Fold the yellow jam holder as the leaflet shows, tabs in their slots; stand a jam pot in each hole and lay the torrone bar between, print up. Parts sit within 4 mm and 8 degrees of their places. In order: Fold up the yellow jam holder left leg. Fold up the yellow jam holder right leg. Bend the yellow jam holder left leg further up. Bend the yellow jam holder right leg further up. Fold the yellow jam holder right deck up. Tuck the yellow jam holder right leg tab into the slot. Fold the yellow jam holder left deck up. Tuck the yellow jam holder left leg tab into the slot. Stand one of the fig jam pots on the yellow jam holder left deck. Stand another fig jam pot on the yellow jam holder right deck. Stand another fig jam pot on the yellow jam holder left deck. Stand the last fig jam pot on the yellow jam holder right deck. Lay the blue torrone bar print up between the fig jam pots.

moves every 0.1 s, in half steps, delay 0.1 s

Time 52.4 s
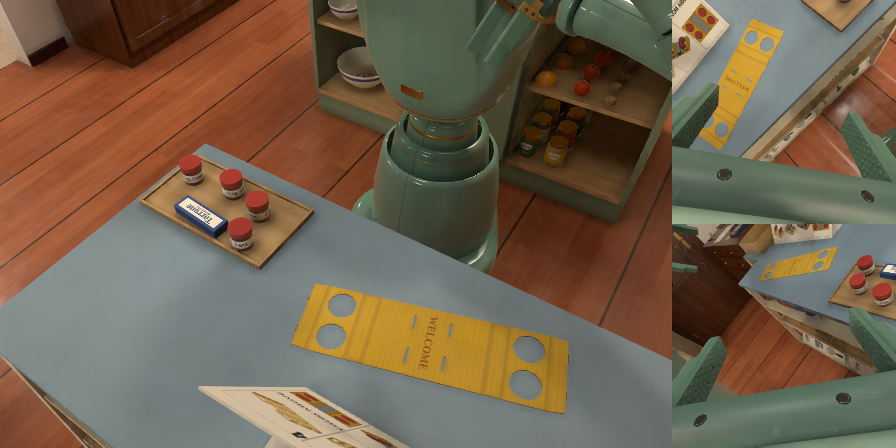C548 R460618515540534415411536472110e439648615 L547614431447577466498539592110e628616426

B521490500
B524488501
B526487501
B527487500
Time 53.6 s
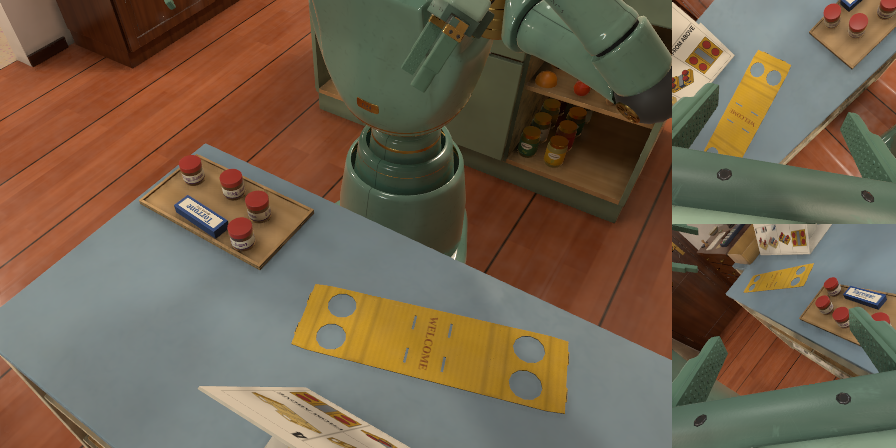C548 R438617504541534415411536472110e416648604 L525614421447578466498539592110e605616416

hold
hold
hold
hold
hold
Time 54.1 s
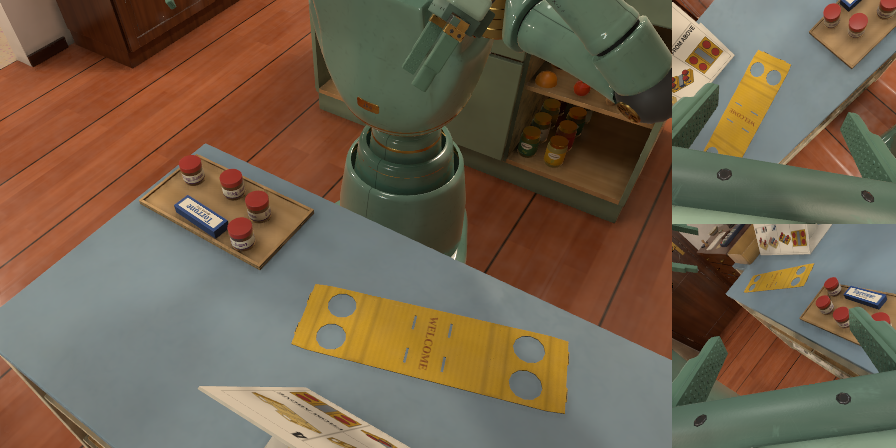C548 R438618504541534415411536472110e416648604 L525614421447578466498539592110e605616416

L498500503500502500500
L496502507500508500500
L491504511503514499500
L488504516504518500500e503502502
L484506523504522500500e503500502
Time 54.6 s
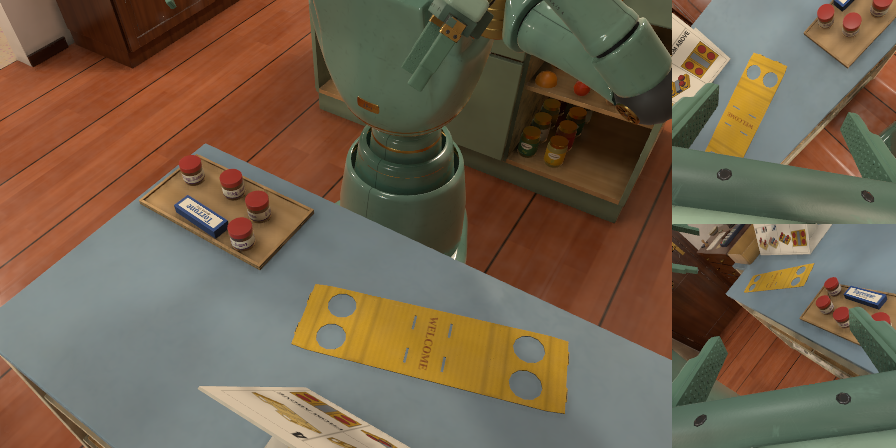C548 R438618504541534415411536472110e416648604 L523614423445578471505538593110e605617416

L480506528506528501500e503508499
L477506533510532504500e500508500
L476502539512536507500e502510501
L473498547514540511500e503510502
